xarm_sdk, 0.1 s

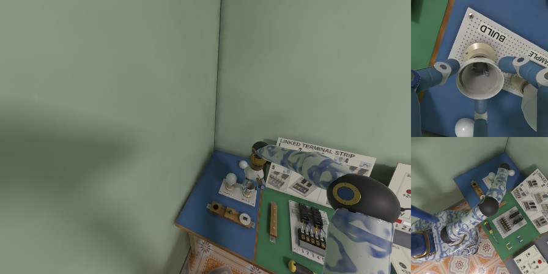R 496 291 82, -1 0 -100, -21 98 0, 55, tips 0 -35 146, 32 15 146, -30 20 146. Base. Camera 9 205 724, 63 50 -59, 62 -78 0
arm.set_servo_cartesian([496.4, 290.7, 81.8, -179.8, -0.4, -167.8])
arm.set_gripper_position(327)
arm.move_thumb(0.0, -34.8, 145.9)
arm.move_index(31.9, 15.5, 145.8)
arm.move_middle(-29.7, 19.8, 146.3)
base.move(0.0, 0.0, 0.0)

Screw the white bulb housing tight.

arm.set_servo_cartesian([495.5, 290.7, 94.4, -179.8, -0.4, -166.8])
arm.set_gripper_position(358)
arm.move_thumb(0.0, -37.7, 145.8)
arm.move_index(33.1, 16.6, 145.8)
arm.move_middle(-31.8, 20.4, 146.3)
base.move(0.1, 0.0, 0.0)
